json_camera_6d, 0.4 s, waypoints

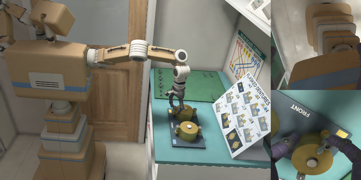R 220 101 1263, -4 82 57, -44 -53 73, 45, tips 0 -34 146, 0 28 146. L -595 -205 1518, -4 82 57, 100 8 -3, 126, tips 0 75 146, 0 -74 147. Base. Camera 895, 4 -82 -57
{"right": {"position": [0.220, 0.101, 1.263], "rotation": [-0.899, 0.222, -0.377, -0.435, -0.529, 0.728], "gripper": 0.045, "thumb": [0.000, -0.034, 0.146], "index": [0.000, 0.028, 0.146]}, "left": {"position": [-0.595, -0.205, 1.518], "rotation": [0.072, -0.567, 0.821, 0.996, 0.077, -0.035], "gripper": 0.126, "thumb": [0.000, 0.075, 0.146], "index": [0.000, -0.074, 0.147]}, "base": [0.000, 0.000, 0.000]}

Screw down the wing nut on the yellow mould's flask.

{"right": {"position": [0.228, 0.094, 1.277], "rotation": [-0.898, 0.221, -0.380, -0.438, -0.531, 0.725], "gripper": 0.051, "thumb": [0.000, -0.034, 0.146], "index": [0.000, 0.034, 0.147]}, "left": {"position": [-0.594, -0.206, 1.518], "rotation": [0.072, -0.567, 0.821, 0.996, 0.077, -0.035], "gripper": 0.126, "thumb": [0.000, 0.075, 0.146], "index": [0.000, -0.074, 0.147]}, "base": [0.000, 0.000, 0.000]}
